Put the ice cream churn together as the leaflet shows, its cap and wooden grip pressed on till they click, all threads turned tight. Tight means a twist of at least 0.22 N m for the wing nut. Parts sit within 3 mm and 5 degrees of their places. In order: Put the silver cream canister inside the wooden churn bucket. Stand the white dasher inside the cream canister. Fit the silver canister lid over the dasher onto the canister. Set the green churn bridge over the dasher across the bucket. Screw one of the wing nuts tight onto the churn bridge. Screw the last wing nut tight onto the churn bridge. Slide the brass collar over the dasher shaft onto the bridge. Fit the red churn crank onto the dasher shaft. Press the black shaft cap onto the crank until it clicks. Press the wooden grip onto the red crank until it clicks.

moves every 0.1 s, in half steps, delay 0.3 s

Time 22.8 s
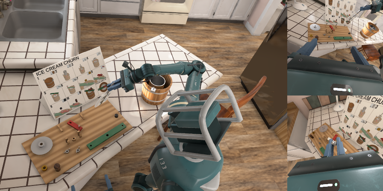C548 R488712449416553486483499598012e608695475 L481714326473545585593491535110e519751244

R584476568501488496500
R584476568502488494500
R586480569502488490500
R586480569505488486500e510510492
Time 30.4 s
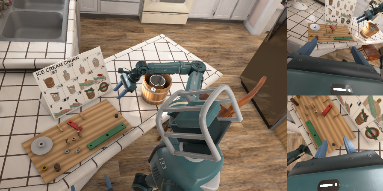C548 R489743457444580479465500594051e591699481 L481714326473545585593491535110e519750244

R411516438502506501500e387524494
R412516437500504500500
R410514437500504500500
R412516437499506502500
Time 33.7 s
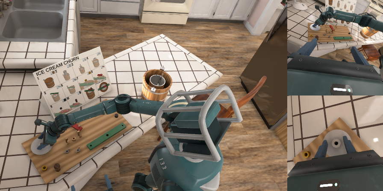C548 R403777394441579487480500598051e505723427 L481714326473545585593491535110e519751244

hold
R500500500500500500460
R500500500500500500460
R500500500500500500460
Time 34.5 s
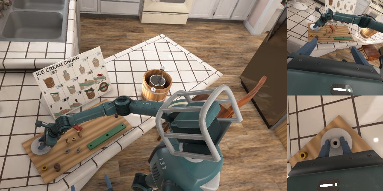C548 R403780394441579487480500598029e505724426 L481714326473545585593491535110e519751244

hold
R500484500
R503466500
R514446507
R533438518
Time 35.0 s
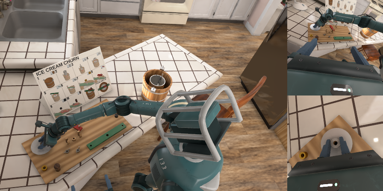C548 R403779394441580487480500598029e505724427 L480714326473545585593491535110e519751244

R560442532e533470589
R582454543
R595464549
R597466550
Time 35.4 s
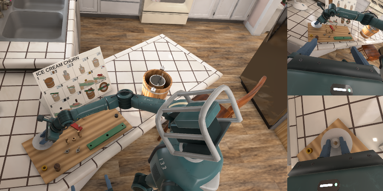C548 R410767397440579488480500598029e509718440 L480714326473545585593491535110e519751244

R597466550
R597466550
R597466550
R598466549
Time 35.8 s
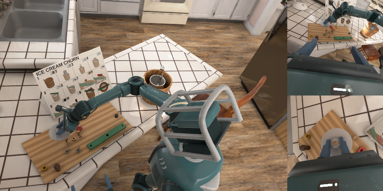C548 R430759408440579488480500598029e523715460 L481714326473545585593491535110e519751244

R598466549
R597466550
R597466550
R597466550
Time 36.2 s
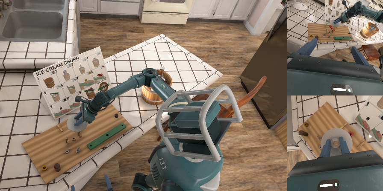C548 R451751419440579488480500598029e542711473 L481714326473545585593491535110e519751244

R598466549
R598466549
R597464550
R597464550
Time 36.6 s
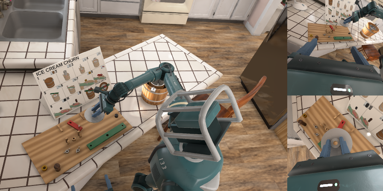C548 R472744429440579488480500598029e565706481 L481714326473545585593491535110e519751244

R597464550500500500500
R597466550
R597466550e631482452
R598466549e624496440
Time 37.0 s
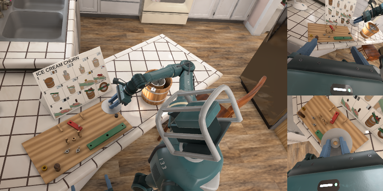C548 R493737440440579488480500598029e593698480 L481714326473545585593491535110e519751244

R598464549
R597464550
R597464550
R597466550e574524425
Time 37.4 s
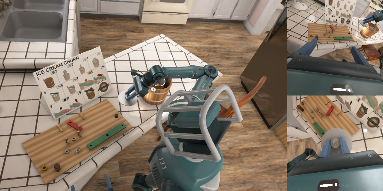C548 R514729451440579488480500598029e620696468 L481714326473545585593491535110e519751244

R597464550e560532432
R597464550
R597464550
R597464550e523528460
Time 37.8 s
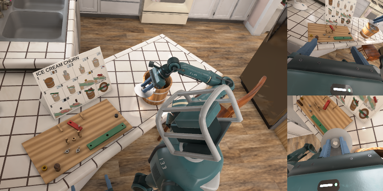C548 R534722461440579488480500598029e637701452 L481714326473545585593491535110e519751244

R590466546500502500500e505556482
R581474542e496556495
R564494535e499536492
R546514525e507518483
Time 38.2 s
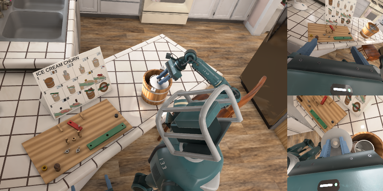C548 R555714471440579488481500598029e642709443 L481714326473545585593491535110e519751244

R527526514e508510481
R511530505e506512485
R502524501e502510490
R502516501e499510494
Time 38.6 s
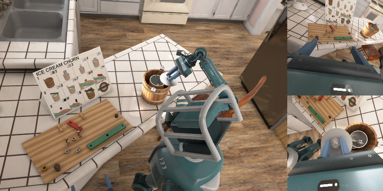C548 R565716477440579488481501598029e643715440 L481714326473545585593491535110e519751244

R502510501
R500506500
hold
R500500500
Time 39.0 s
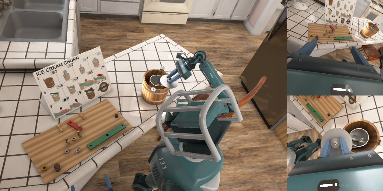C548 R566720477440579488481500598029e644717439 L481714326473545585593491535110e519750244

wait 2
R497502515
R492504533
R488506555
R485508570
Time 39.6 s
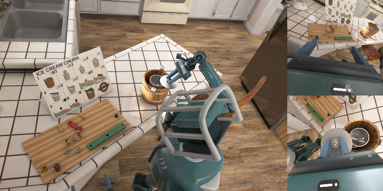C548 R565721477440579488481500598029e643717439 L481714326473545585593491535110e519751244

R483508576
R485508575
R485508563e473494539
R490508546
